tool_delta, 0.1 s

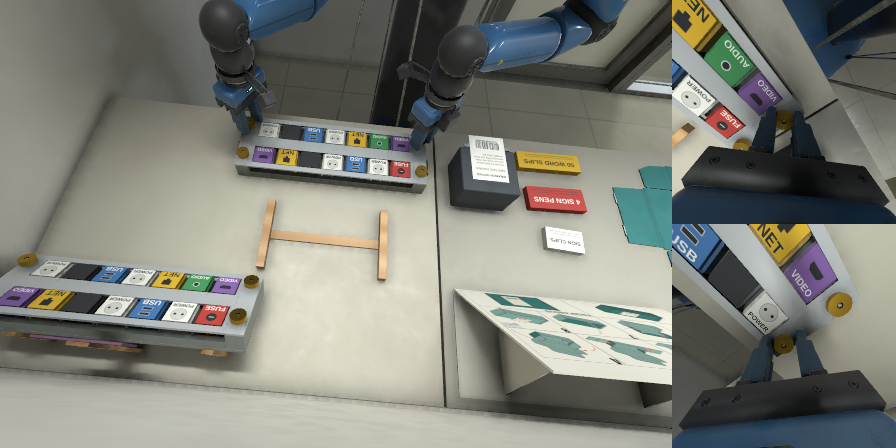R -157 586 503, 0 100 0, -56 0 -83, 34. L 226 586 472, 0 100 0, 80 0 61, 24. Base. Camera 644, 5 91 41, 100 -6 0

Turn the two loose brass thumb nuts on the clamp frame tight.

R500500500500500442500 L500500500500500553489 B500500500
